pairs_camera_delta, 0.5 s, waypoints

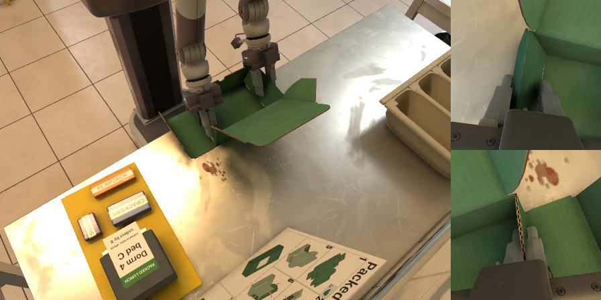R -39 -54 887, 21 87 44, -92 33 -22, 7. L 119 -182 934, 21 83 52, -82 43 -37, 36. Base. Camera 776, 4 -48 -88

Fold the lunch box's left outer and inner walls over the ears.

R: position x=-1 y=+3 z=+5 rotation rx=+0.3 ry=-0.3 rz=-0.3 grip=-7 | L: position x=+15 y=+10 z=+19 rotation rx=+2.0 ry=+13.2 rz=-6.5 grip=-5 | base forward=+0 left=+0 turn_left=+0.0
